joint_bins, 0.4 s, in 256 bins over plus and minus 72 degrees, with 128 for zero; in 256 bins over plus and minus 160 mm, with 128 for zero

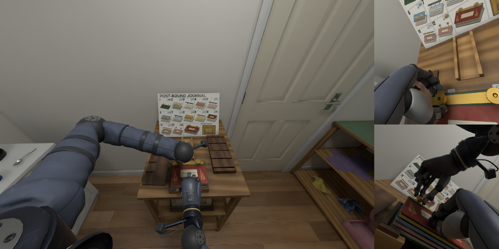R joints -12 0 -54 110 -69 -36 57, 398 121 77, 68 25 -69, 65 24 72, 0, tips 12 49 121, 21 50 125, 3 53 127, -13 46 121, -28 49 109. L joints 79 41 -102 120 44 -101 128, 474 189 91, 0 -1 -100, -71 -71 0, 29, tips 15 -25 124, 24 -69 125, 6 -69 125, -10 -40 66, -21 -39 59. Torso joints 759. Base. Camera 131 27 632, 74 25 -63, 32 -95 0

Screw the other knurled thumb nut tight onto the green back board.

128 128 128 128 128 128 128 0 128 128 128 128 128 128 128 128 128 128 128 128 128 128 128 143 108 114 98 182 121 195 79 128 128 128 128 128 128 128 128 128 128 128 128 128 128 128 127 128 128 128
